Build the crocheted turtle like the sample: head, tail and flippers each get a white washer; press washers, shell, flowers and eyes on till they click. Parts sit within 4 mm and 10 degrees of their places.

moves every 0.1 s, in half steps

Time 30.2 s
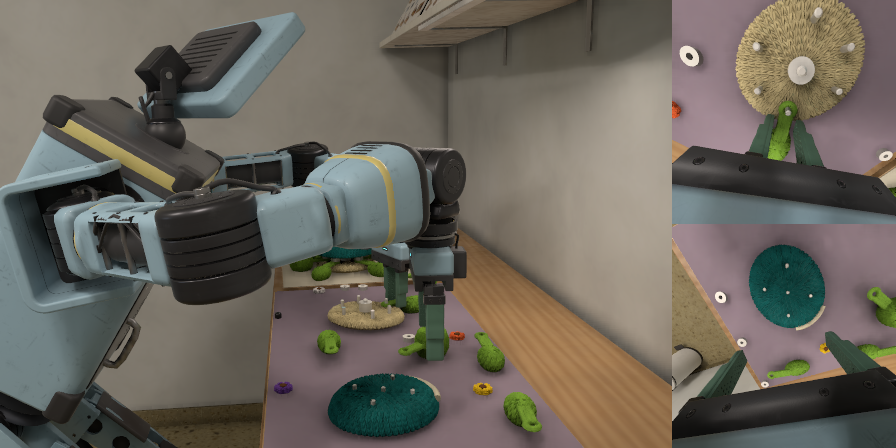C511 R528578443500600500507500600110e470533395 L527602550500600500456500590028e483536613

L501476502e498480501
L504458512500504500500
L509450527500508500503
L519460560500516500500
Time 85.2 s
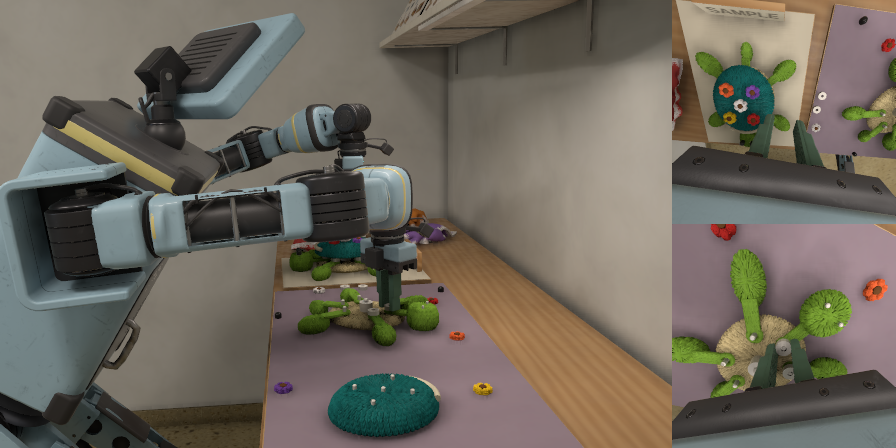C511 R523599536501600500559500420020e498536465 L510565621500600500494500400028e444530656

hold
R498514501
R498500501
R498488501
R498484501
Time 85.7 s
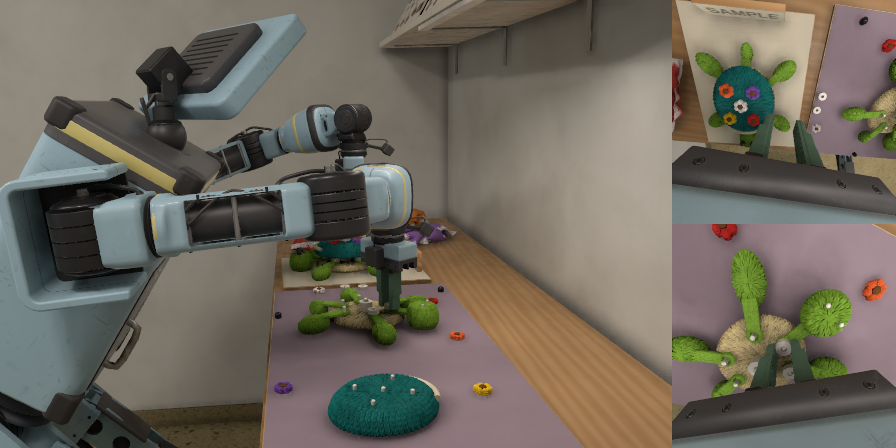C511 R523597537500600500560500420020e498536465 L510566621500600500494500400028e444530656

R498488501500500500512
hold
hold
hold
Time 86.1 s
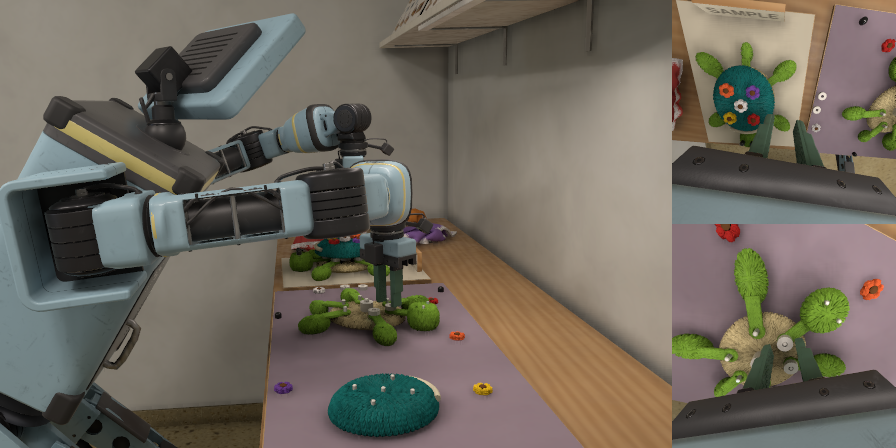C511 R523596537500600500560500420032e498535465 L510566621500600500494500400028e444530656

hold
R499504498
R502510499
R502512499
R500510500
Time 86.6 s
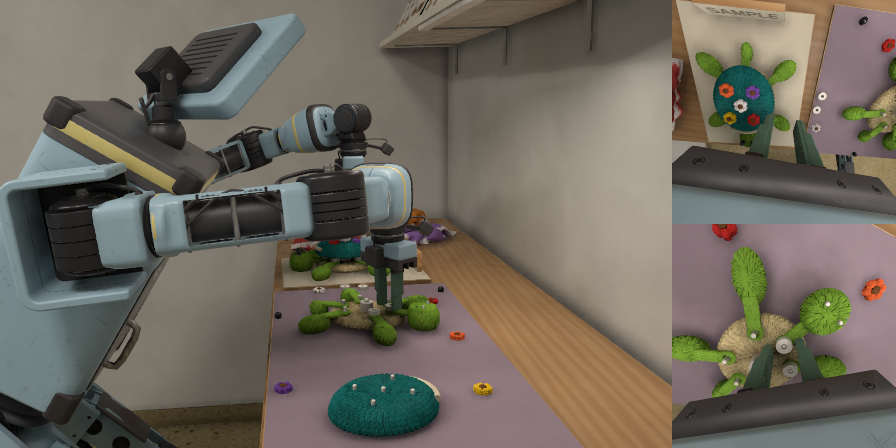C511 R523598536500600500560500420032e498536465 L510566621500600500494500400028e444530656

R498506501
hold
hold
R500500500500500500468
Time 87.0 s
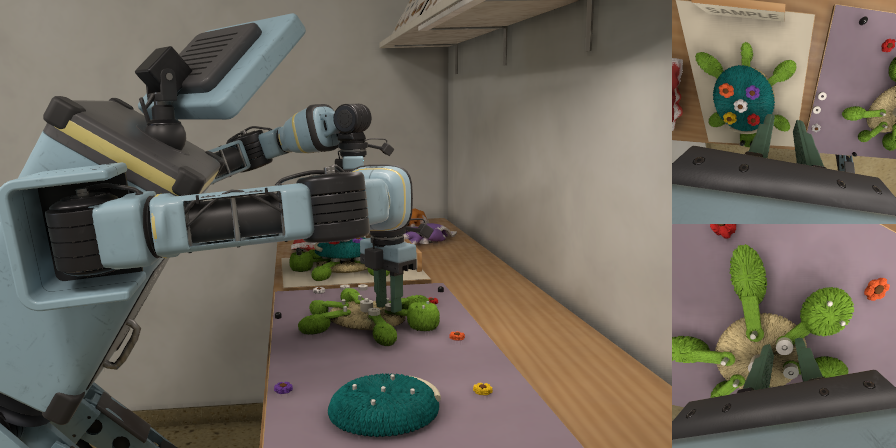C511 R523599537500600500560500420032e498536465 L510566621500600500494500400028e444530656

hold
hold
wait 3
R500496500
R500494500
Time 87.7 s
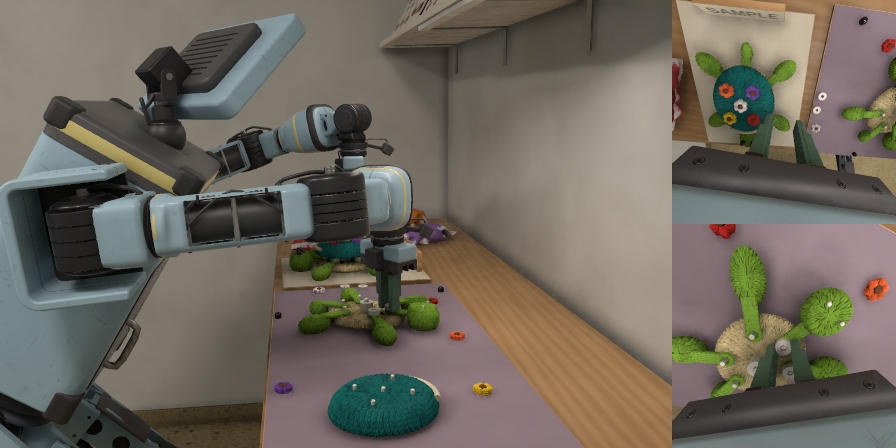C511 R523599536500600500560500420020e498536465 L510566621500600500494500400028e444530656

R500494500
hold
R500496500
hold
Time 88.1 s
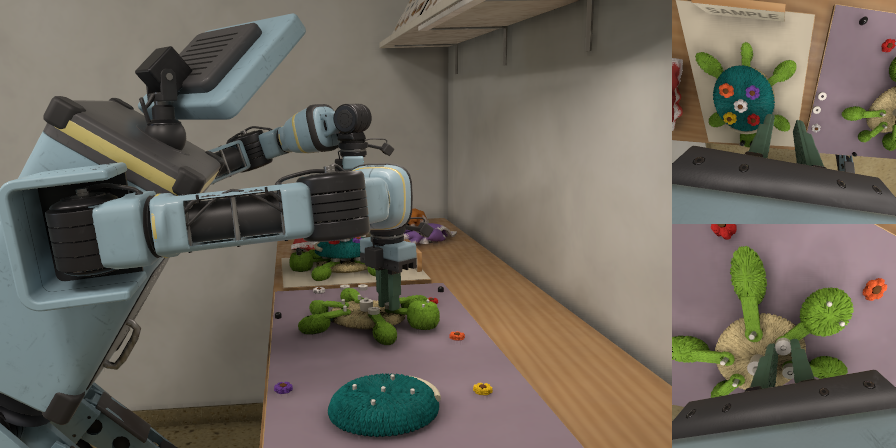C511 R523598536500600500560500420020e498536465 L510566621500600500494500400028e444530656

hold
hold
R500500500
R500504500
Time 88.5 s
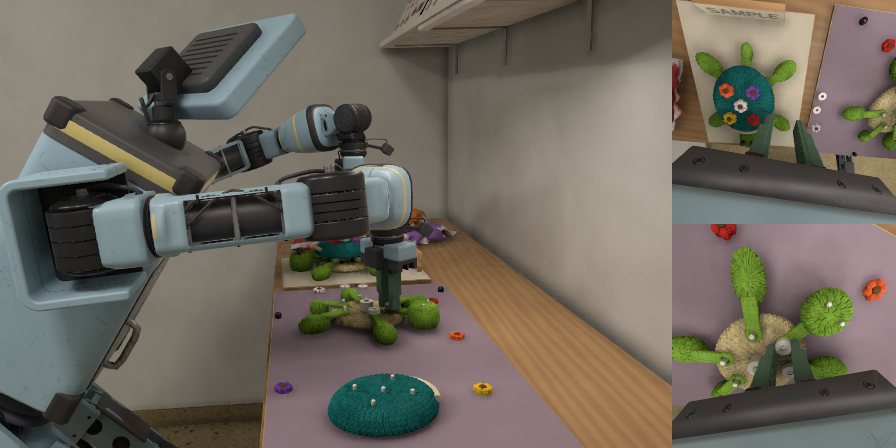C511 R523598536500600500560500420020e498536465 L510566621500600500494500400028e444530656

hold
R498502501500500500510
hold
hold
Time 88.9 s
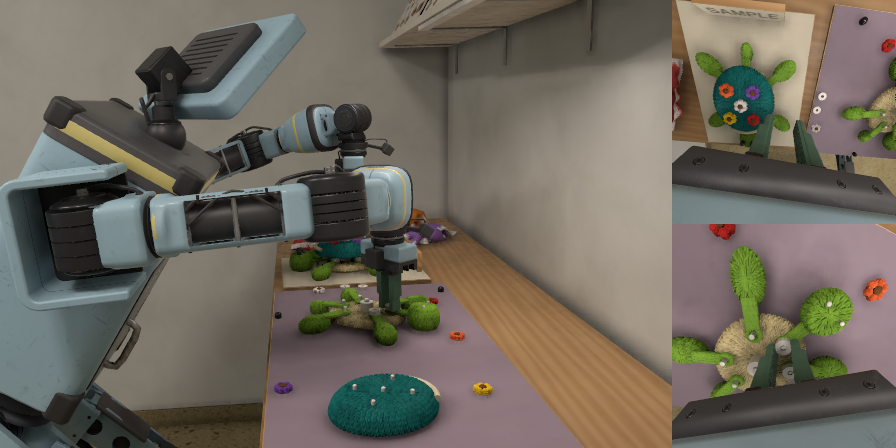C511 R523599536500600500559500420020e498536465 L510566621500600500494500400028e444530656

hold
hold
hold
R502498499
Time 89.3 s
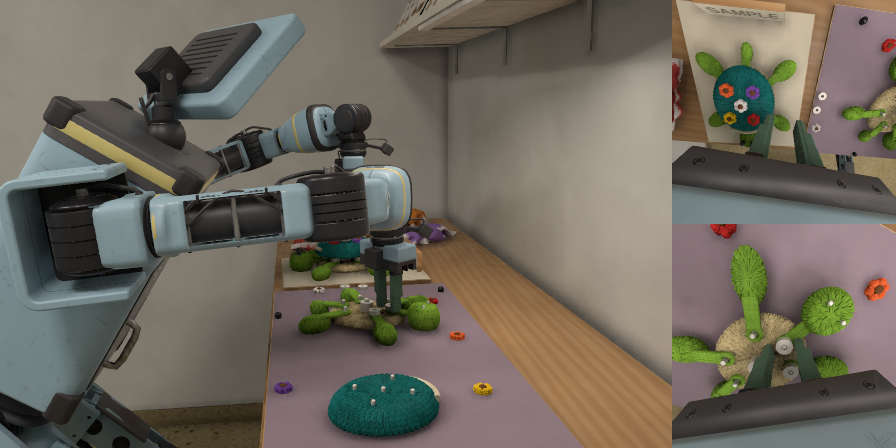C511 R523599537500600500560500420030e498536465 L510566621500600500494500400028e444530656

R502486499
R502474495
R510466470
R522466442
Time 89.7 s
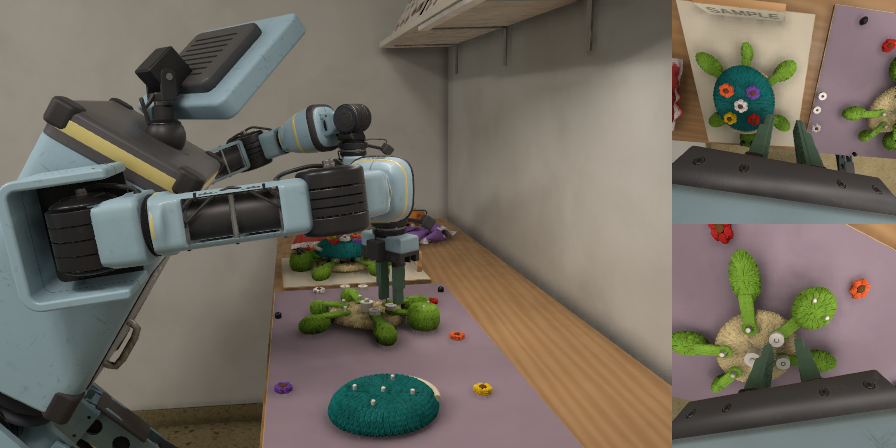C511 R525593532500600500560500420030e498534462 L510566621500600500494500400028e444530656

R536476412
R541490391e495488415
R544496383
R544498383500500500503
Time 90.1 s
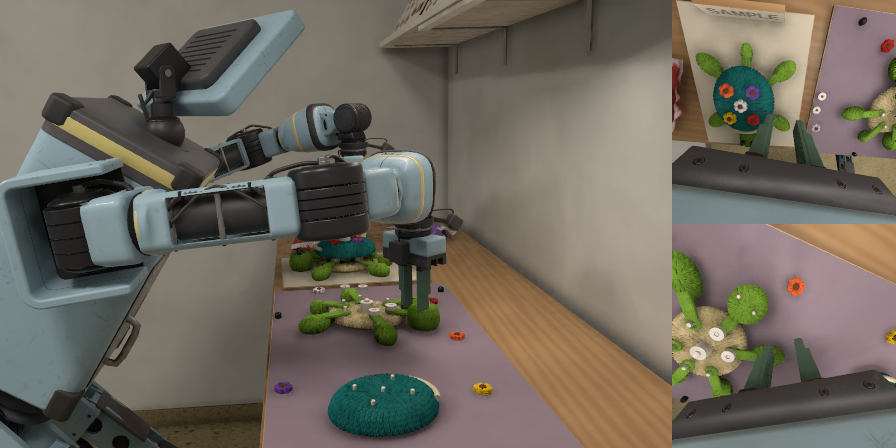C511 R534590509501600500560500420030e497531445 L510566621500600500494500400028e444529656

R543504382
R544500383498500501500
R544500383
R545500385
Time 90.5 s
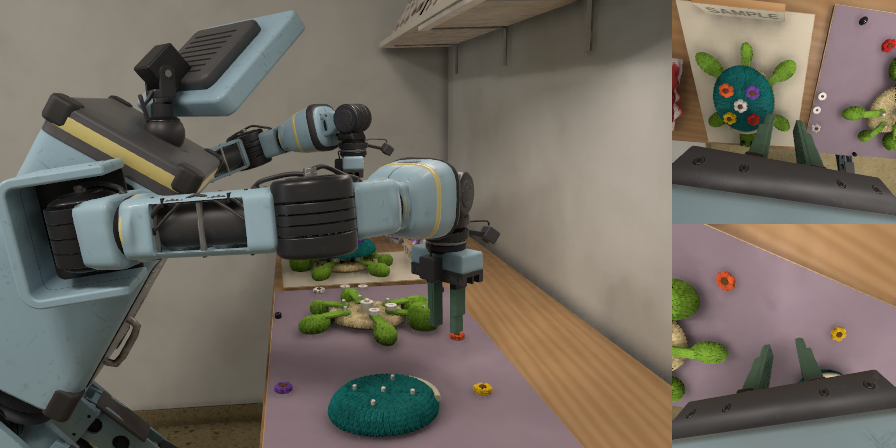C511 R543591484500600500560500420033e493532428 L510566621500600500494500400028e444529656

R545500382
R544500383
R544500383
R544498383500500500503
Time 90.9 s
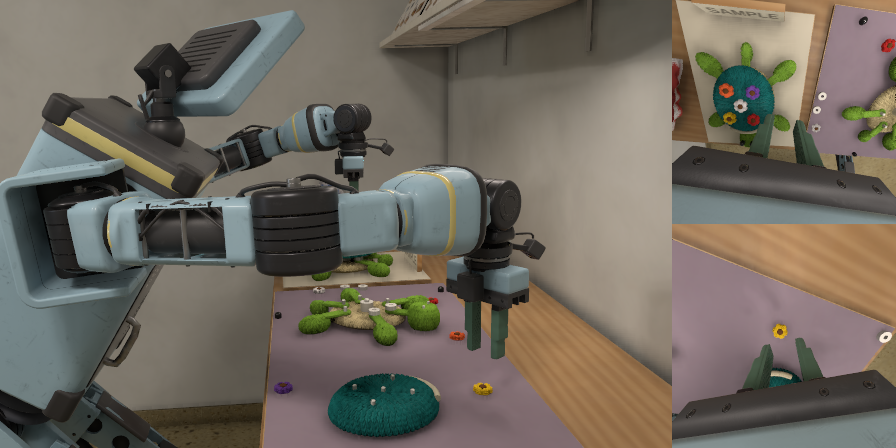C511 R553591458500600500560500420033e488534418 L510566621500600500494500400028e444529656

R544498383
R545500385
R545504385
R543508386
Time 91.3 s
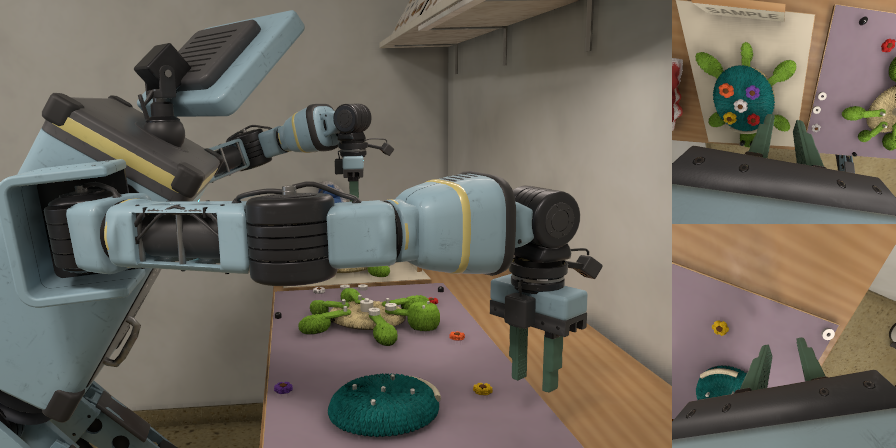C511 R562591433500600501560501420036e487536416 L510566621500600500494500400028e444529656

R537518400
R532528421
R523532448
R512528476497500499500
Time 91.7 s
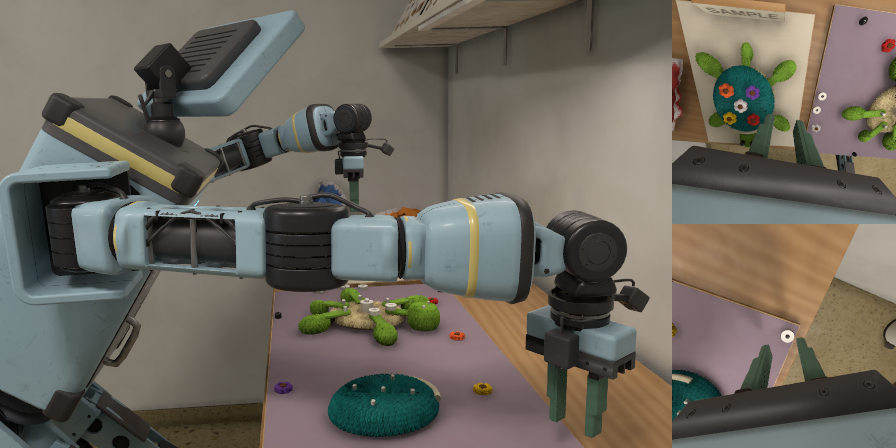C511 R568597417500600501560501420036e491539422 L510566621500600500494500400028e444529656

R505518493
R502508499
hold
hold
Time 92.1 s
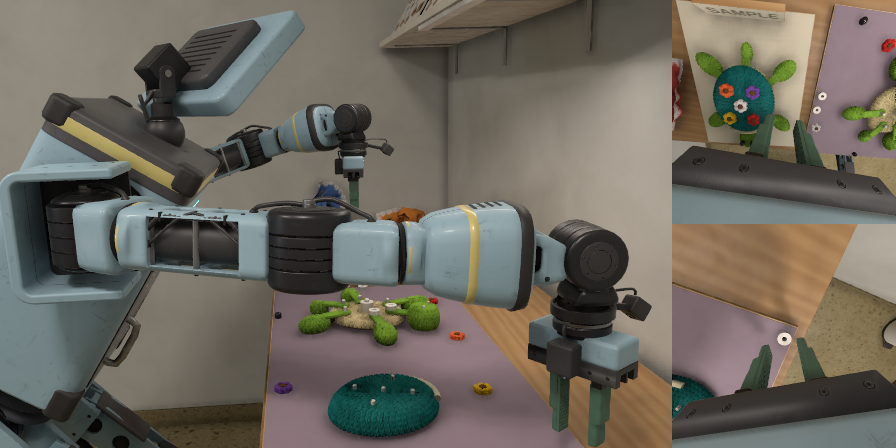C511 R568599417500600500560500420036e491541423 L510566621500600500494500400028e444529656

R500508500
R500518500
R500530500
R502534499
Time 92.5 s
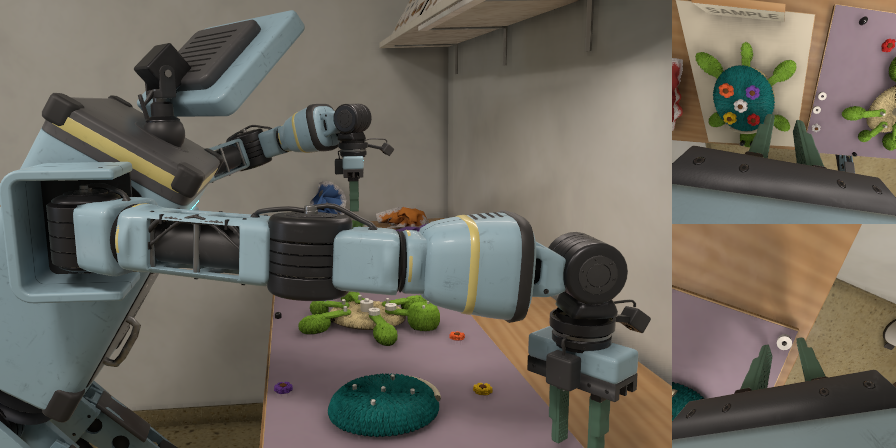C511 R568603417500600500560500420036e491543424 L510566621500600500494500400028e444529656

R500526500
R500516500500500500464
R500506500
hold
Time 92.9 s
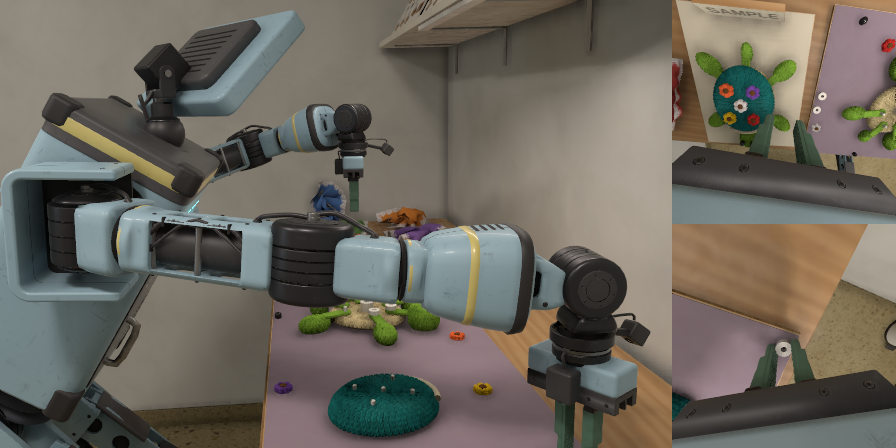C511 R568606417500600500560500420020e492545425 L510566621500600500494500400028e444529656

hold
R500498500
R500486500
R500468500
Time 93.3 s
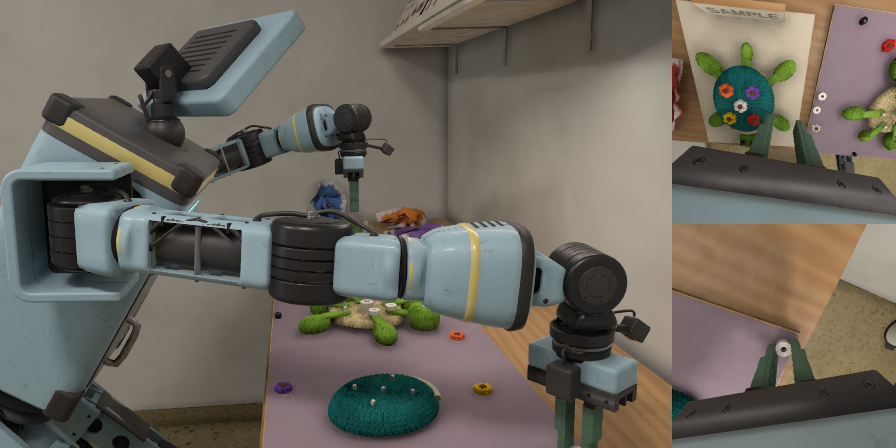C511 R568604417500600500560500420020e491544424 L510566621500600500494500400028e444529656

R497440504
R494420510
R482432531
R471460553e473468456
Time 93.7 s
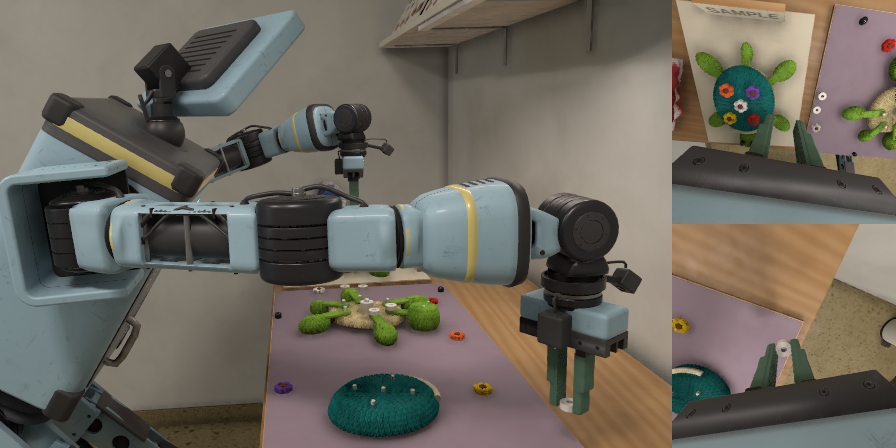C511 R565590422501600499560499420020e489537419 L510566621500600500494500400028e444529656

R462476562
R452484578
R445490598
R438498608
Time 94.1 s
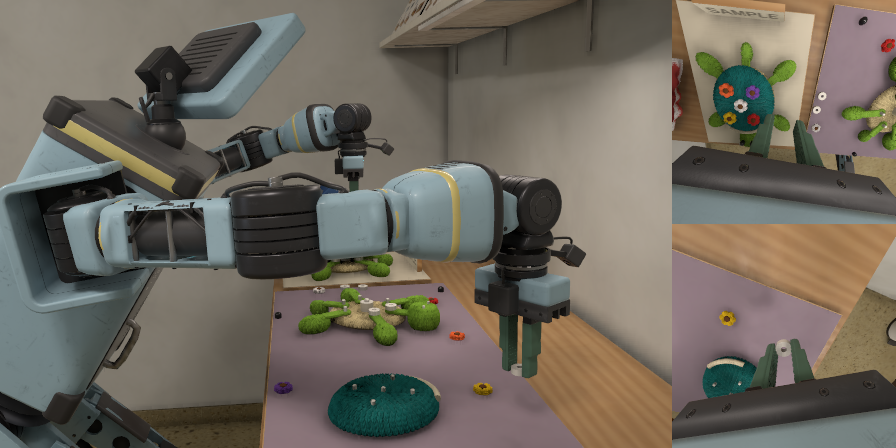C511 R555587440501600499560499420020e484533411 L510565621500600500494500400028e444530656

R437500611
R437500613
R437500613503500501500e509488513
R436502611
